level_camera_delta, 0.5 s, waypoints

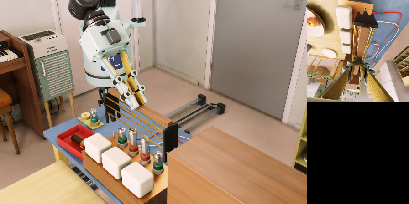R -59 497 855, 46 73 -50, 74 0 67, 19. Base. Camera 797, -1 51 86, 100 2 0

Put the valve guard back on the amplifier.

R498549502501499502481 B500500500
